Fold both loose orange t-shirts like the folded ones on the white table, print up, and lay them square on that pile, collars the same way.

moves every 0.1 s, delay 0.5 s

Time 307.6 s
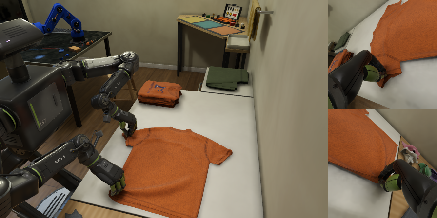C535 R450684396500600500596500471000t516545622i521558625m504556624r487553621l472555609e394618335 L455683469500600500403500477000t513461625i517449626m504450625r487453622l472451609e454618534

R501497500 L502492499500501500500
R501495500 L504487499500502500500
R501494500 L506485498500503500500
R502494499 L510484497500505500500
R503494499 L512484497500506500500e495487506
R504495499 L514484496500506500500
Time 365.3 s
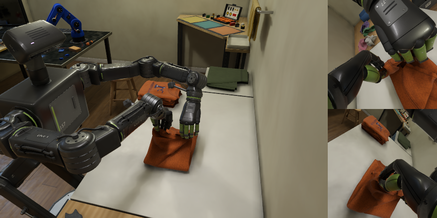C535 R491658451500600501530499595000t516544622i520558626m504556625r488550622l472552610e444607364 L520659443501600500530499595002t517457622i521439626m503441626r487446622l472445609e478618517

R503519515 L503520515e499507505
R502519512 L503520512500500500500
R501517509500500499500 L502518509
R500515506 L501515506
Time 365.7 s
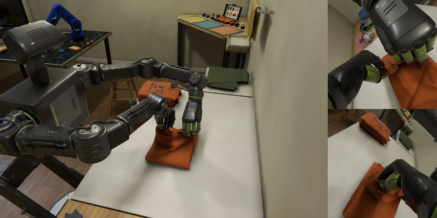C535 R494664460500600501530500595000t516544622i520558626m504556625r488550622l472552610e447609372 L523664452500600500530500595002t517457622i521439626m503441626r487446622l472445609e477621521

R500510503 L500509503
hold
L498499500
hold
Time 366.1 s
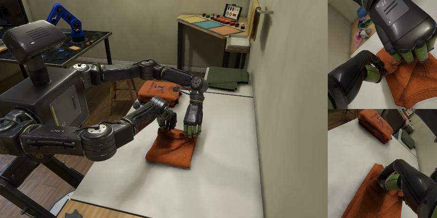C535 R496672466500600501530499595000t516544622i520558626m504556625r488550622l472552610e449614379 L525673458500600500530500595002t517457622i521439626m503441626r487446622l472445609e476624524

hold
L499499499
hold
hold
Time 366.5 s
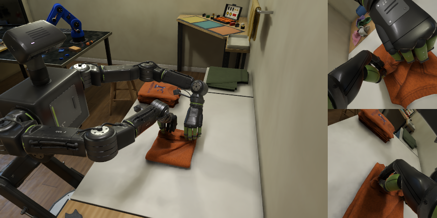C535 R496676467500600500530499595000t516544622i520558626m504556625r488550622l472552610e450617381 L525677459500600500530500595002t517457622i521439626m503441626r487446622l472445609e476627525

R498499499
hold
R499499499499500500500
hold
R499499500500500500500
hold
R499499501 L499499501
R499499503 L500499502
R500499506e501507507 L501499504e500501499
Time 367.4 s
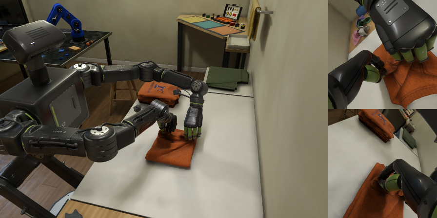C535 R496676467500600500530500595000t516544622i520558626m504556625r488550622l472552610e450617381 L525677459500600500530500595002t517457622i521439626m503441626r487446622l472445609e476627525

R501500508e502511509 L501500505
R501501510e502509511 L501500507
R502501511e501509513 L501501508e500502501
R502500512e501509515 L502499508e501498500
R502500512e501510515 L502500508
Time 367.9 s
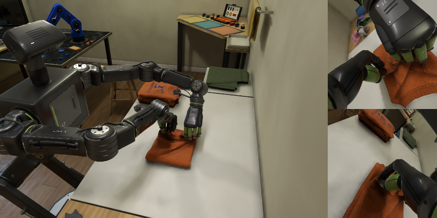C535 R496676468500600500530500595000t516544622i520558626m504556625r488550622l472552610e450617382 L525677460500600500530500595002t517457622i521439626m503441626r487446622l472445609e476627525

R502500511 L501500508
R502500509 L501500507
R501500507 L501500505
R500499505 L500499503
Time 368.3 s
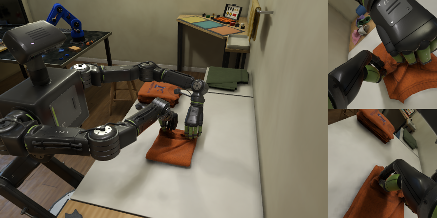C535 R498677473500600500530500595000t516544622i520558626m504556625r488550622l472552610e451622388 L527678463500600500530500595002t517457622i521439626m503441626r487446622l472445609e475627526

L499499501
R499499500
hold
hold
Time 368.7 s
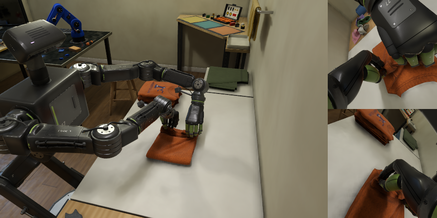C535 R499677477500600500530500595000t516544622i520558626m504556625r488550622l472552610e451624392 L528678466500600500530500595002t517457622i521439626m503441626r487446622l472445609e475627527

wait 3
L499498497
hold
hold
L499499500
hold
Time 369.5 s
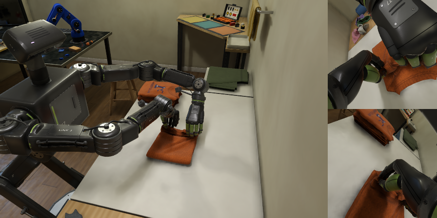C535 R499677479500600500530500595000t516544622i520558626m504556625r488550622l472552610e451624393 L528679467500600500530500595002t517457622i521439626m503441626r487446622l472445609e475627527

hold
hold
hold
hold
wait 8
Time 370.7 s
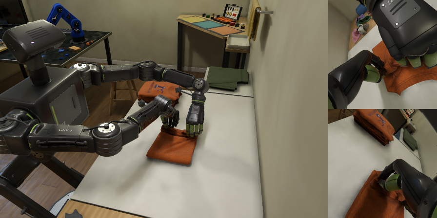C535 R499677479500600500530500595000t516544622i520558626m504556625r488550622l472552610e451624393 L528679467500600500530500595002t517457622i521439626m503441626r487446622l472445609e475627526

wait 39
R499499500t502516493i500484494m500496498r500501500l500501500 Lt501485493i500515495m501507497r500500499l500499501
R499500500t500502498i501495497m500503499r499509501l498509501 L499499500t500499498i500505497m501499498r500492500l499491501
R499500501t499485502i501508499m500513501r500514500l499516500 L499500501t499516502i500492499m501489500r500485500l499485501
R499500502501500500500t498477502i500514499m500515500r500517500l500518500 L499500502t498523502i500487499m500485499r500482500l500482500
R499500503t499477502i500515500m500513501r501511499 L500500503t498523502i500485500m500487500
R500500503501500499500t500488501i500508500r500509500l501508499 L500500504t499512501i500492500m500494500r500493500l501492499
R500500504502500499500m500502500 L500500505i500498500
R501500506502500499500 L500500507
R501500508503500499500t500501500 L499500509t500499500
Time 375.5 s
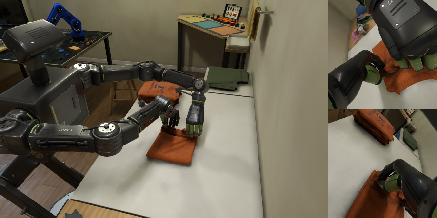C535 R500678479500600500530500595010t516538623i521561625m504563625r487561622l471564610e451624394 L528679467500600500530500595014t516465623i521436625m504435625r487435622l471434610e475627527

R501499509503500499500 L499500510
R502499509503500499500 L499499511
R502499509503500499500 L500499512
R501499509503500499500 L501498512
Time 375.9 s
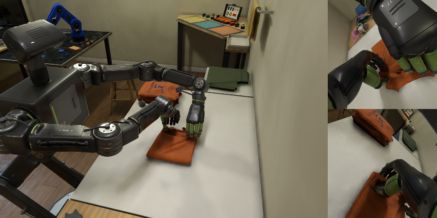C535 R500678481501600502530498595037t515521624i521573625m504572625r487572622l472574609e451625395 L529679469500600500530500595041t515482624i521425625m504425625r487426622l472423609e475627527

R502498509503500499500 L501498512
R502496509503500499500 L500497513
R501494509503501499500 L500495513
R500490507502500499500 L500491510
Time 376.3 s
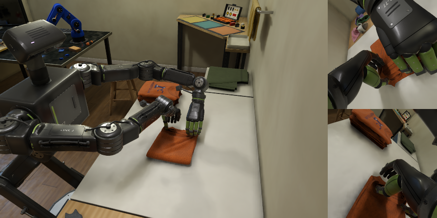C535 R502679486502600507530493595036t515521624i521573625m504572625r487572622l472575609e451628399 L529680475500600500530500595040t515481624i521426625m504425625r487425622l472423609e474628530

R500486505502500499500 L500486507
R500481503 L500481505
R500478501e500487502 L500477503
R499478500 L499477502
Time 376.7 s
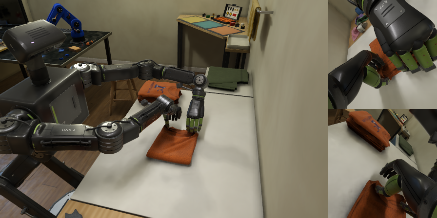C535 R503678490503599511530489595036t515521624i521573625m504572625r487572622l472575609e450629401 L530680480500600500530500595040t515481624i521426625m504425625r487425622l472423609e473628531

R499482499 L499481501
R499489500 L499488500e500492499
hold
R498498499
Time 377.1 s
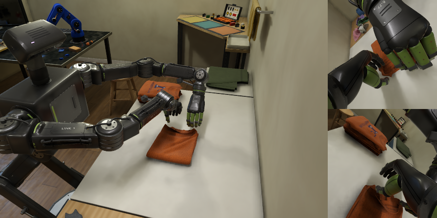C535 R504672492504599513530486594036t515521624i521573625m504572625r487572622l472575609e450627403 L531674483500600500530500595040t515481624i521426625m504425625r487425622l472423609e473626533

hold
hold
R496498496500503499500 L497498498501500499500
R492497492500505500500t500499500r500501500 L495498496502500499500
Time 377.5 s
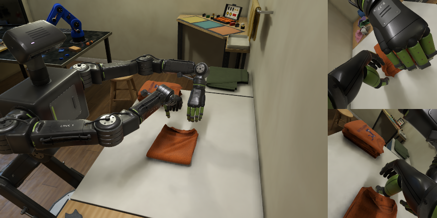C535 R504666493504599513530487594036t515521624i521573625m504572625r487572622l472575609e451623403 L531667484500600500530500595040t515481624i521426625m504425625r487425622l472423609e473622533

R487496486500508500500 L494496493503500499500
R483495482499512501500i500501500m500501500l500501500 L492496491504500499500
R480494479499515501500e499487471 L490496489505500498500
R479494478499516501500t500499500r500501500e498491473 L489497489506500498500
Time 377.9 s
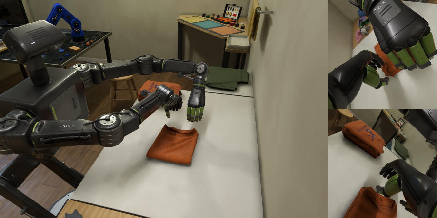C535 R504666492504599513530486594036t515521624i521573625m504572625r487572622l472575609e451623403 L531667484500600500530500595040t515481624i521426625m504425625r487425622l472423609e473622533

R479494477499517502500e497499473 L489497489506500498500
R481494476499517502500m500501500l500501500e497497478 L488498489506500498500
R483496477498517502500e497495483 L488499489507500498500
R485497477498517501500t500499500i500501500r500501500e496489485 L487499490506500498500
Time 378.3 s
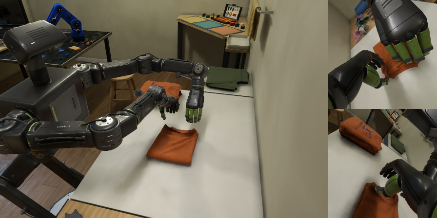C535 R498665486505599511544488589037t515521624i521573625m504573625r487573622l472575609e451618393 L529667481502600505530494595040t515481624i521426625m504425625r487425622l472423609e473621534

R488496478499517501500e496490486 L487499490505500498500
R490497477499517502500t500499500m500501500l500501500e497493490 L485502490505500499500
R492498477499517502500e497494491 L484503489505500499500
R494499476499517502500t500499500i500501500r500501500 L482506489504500499500
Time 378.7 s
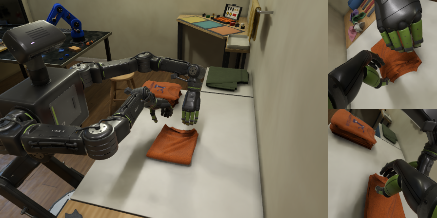C535 R489663475506600507567491574039t515520624i521573625m504574625r487574622l472576609e449614379 L524666476505599516530483594040t515481624i521426625m504425625r487425622l472423609e472618534

R494500476499517502500 L483508491504500499500
R495500477499517502500t500499500m500501500r500501500l501501500 L485509493504500499500
R496500477499516502500t500499500 L489511495503500499500
R497500476499516501500t500499500i500501500m500501500r500501500l500502500 L493512498502500499500
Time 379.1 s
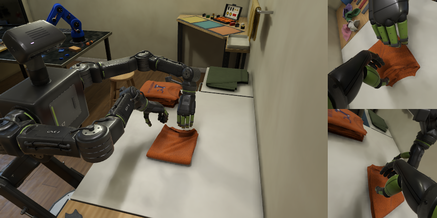C535 R485662467506600505582492557040t515519624i521574625m504575625r487575622l472577609e448611375 L519667473507597522529476593040t515481624i521426625m504425625r487425622l472423609e472617535

R498500477499517501500l500501500 L496512500
R498500478499517502500t500499500m500501500r500501500l500501500e498495496 L498512502
R498500479499517502500e498494497 L499510502
R499500480500517502500t500499500i500501500m500501500r500501500l500501500e498496497 L500506503
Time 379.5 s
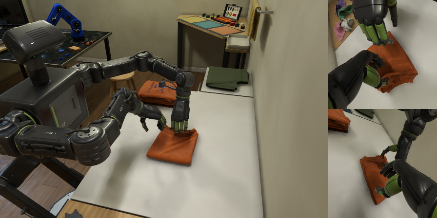C535 R483662455504600502595496532042t515518624i521575625m504576625r487576622l473578609e446610370 L512671470509595529529470591040t515481624i521426625m504425625r487425622l472423609e472618535

R500501481500517502500t500499500 L501504507
R501500483499517501500t500499500m500501500r500501500l500501500 L502502511
R501500484500517501500 L503502513
R501500485502516501500t500499500i500501500r500501500 L503502514e498499505
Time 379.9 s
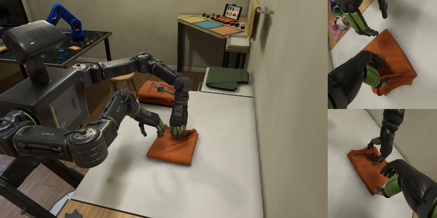C535 R483663447502600501599498510044t515518624i521576625m504576625r487577622l473579609e445609368 L512676470509595530529469591040t515481624i521426625m504425625r487425622l472423609e472619536

R502501485503516501500 L504502514e498497505
R503501485503517500500l500501500 L504500513e498498505
R503502486503517500500 L503501514e497501505
R504501486503517500500t500499500m500501500r500501500 L503501514e497502505
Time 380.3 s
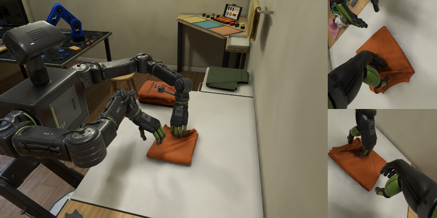C535 R483663439501600500599500484045t515517624i521577625m504577625r487578622l473580609e445608367 L513678474509595529529469591040t515481624i521426625m504425625r487425622l472423609e471621537

R505501486503517500500 L503500514
R506501487503516501500 L503499514
R507501487503516501500 L503498514
R507502488503517500500i500501500l500501500 L504498514
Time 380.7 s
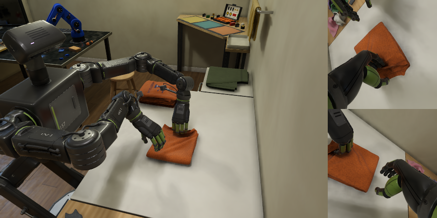C535 R485664433500600505592502460047t515516624i521578625m504578625r487578622l472580609e445609366 L515680480509595529529469591040t515481624i521426625m504425625r487425622l472423609e469620540

R508502489503517500500 L503496512499500500500
R508502489503516500500e502503504 L502494510497500501500
R508502491502515500500e502500505 L502489508496500501500
R507501493502513500500t500499500i500501500m500501500r500501500 L503486506495500501500
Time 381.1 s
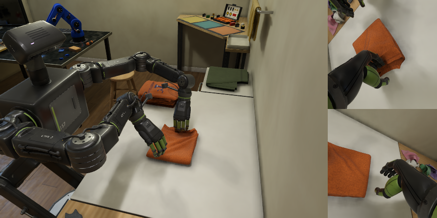C535 R487665428501600510579505439048t515515624i521578625m504579625r487579622l472581609e445611365 L517680487509595529529469591040t515481624i521426625m504425625r487425622l472423609e468621543

R505500495502510500500 L502482504495500501500
R503500496501507500500 L501481503496500501500
L500486501498500501500
hold
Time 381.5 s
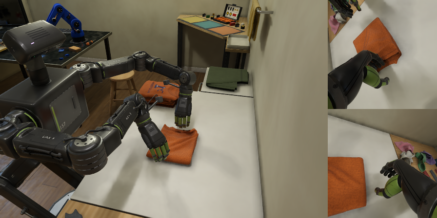C535 R491666423504599514562508422048t515515624i521578625m504579625r487579622l472582609e445613366 L518679492508596527529472592040t515481624i521426625m504425625r487425622l472423609e466621545

R499499499
hold
L499499499
L501497494499500500500
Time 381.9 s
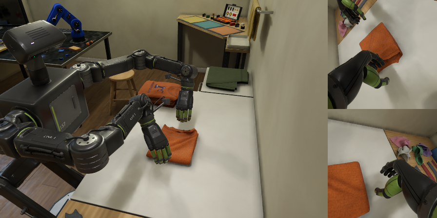C535 R494667422505599515551510414050t514515624i522579625m504579625r487580622l472582609e446613367 L519672493506598520529479593040t515481624i521426625m504425625r487425622l472423609e465620547

L504494487t500501500i500499500m500499500r500499500l500499500
L508491478499499500500
L510489471498498500500t500502500i500498500m500498500r500498500l500498500
L511488465498498500500m500499500
L511489461498498500500t500502500m500499500r500498500e517494468
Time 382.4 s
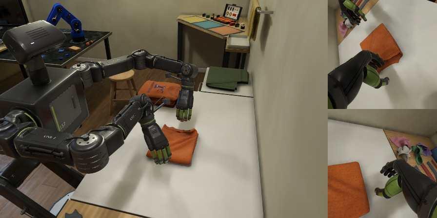C535 R494667422505599515551510415050t514515624i522579625m504579625r487580622l472582609e446613367 L519671493506598520529479593040t515481624i521426625m504425625r487425622l472423609e465620546

L509490458497498501500m500499500
L507492458497498501500i500499500r500498500l500499500
L505497458498498501500m500499500
L503498458499497502500t500501500i500498500m500499500l500498500
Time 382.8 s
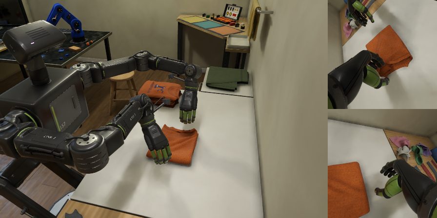C535 R494667421505599515551510415050t514515624i522579625m504579625r487580622l472582609e446613367 L524668481505598517528482594043t515482624i521424625m504424625r487424622l472421609e471619537

L501499457499497503500m500499500
L500500456500497504500t500502500m500499500r500499500
L499501456500497504500m500499500e506499454
L498502456500497504500m500499500e502499454
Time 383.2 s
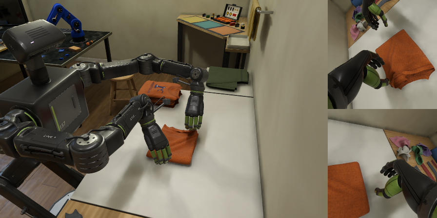C535 R494667421505599515551510415050t514515624i522579625m504579625r487580622l472582609e446613367 L527665465503599514525486596045t515483624i521423625m504423625r487422622l472421609e475618527

L497502460499498503500e500501457
L496503465499498503500
L496504474500498502500
L496503482
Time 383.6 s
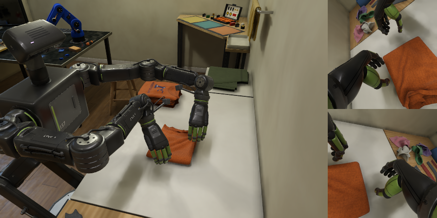C535 R494667421505599515551510415050t514515624i522579625m504579625r487580622l472582609e446613367 L528665447496599513522488597048t514485624i521422625m504422625r487421622l472419609e479618510

L497501492500499500500
L498499498
hold
hold
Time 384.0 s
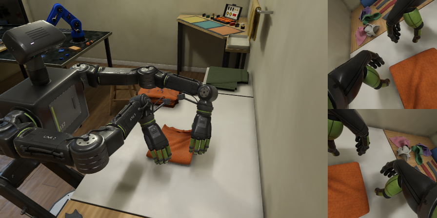C535 R494667421505599515551510415050t514515624i522579625m504579625r487580622l472582609e446613367 L527667430490599512519490598049t514485624i521422625m504421625r487421622l472419609e479619492

hold
hold
hold
L498499501
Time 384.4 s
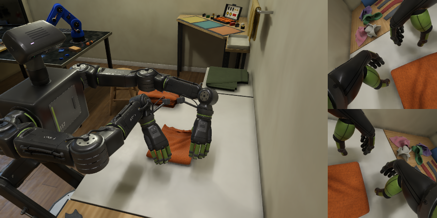C535 R494667421505599515551510415050t514515624i522579625m504579625r487580622l472582609e446613367 L526668427490599513518489598049t514485624i521422625m504421625r487421622l472419609e478619487

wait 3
B499504496
B496515486
B492530472
R499498505500500500500 B489543461
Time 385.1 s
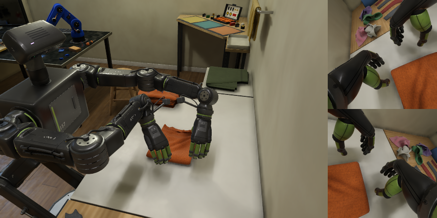C535 R494667421505599515551510415050t514515624i522579625m504579625r487580622l472582609e446613367 L526668427490599513518489598049t514485624i521422625m504421625r487421622l472419609e478619488

B487550455
B487550454
B488544458
B491533469
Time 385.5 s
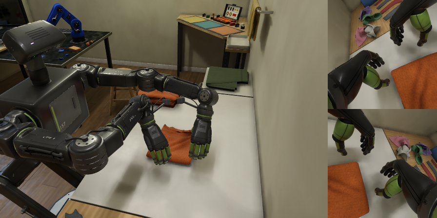C535 R493667421506599515550510414050t514515624i522579625m504579625r487580622l472582609e444613369 L526668426490599513520489597049t514485624i521422625m504421625r487421622l472419609e479619488

B495518483
R498500496 B498509491
B498514484
B496528469
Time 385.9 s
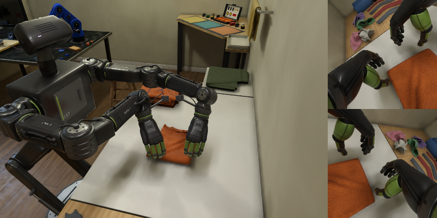C535 R489666430508599514537510408050t514515624i522579625m504579625r487580622l472582609e432613384 L522667430492599513533490594049t514485624i521422625m504421625r487421622l472419609e485619497

B493542455
B492551448
B492554445
B492550448
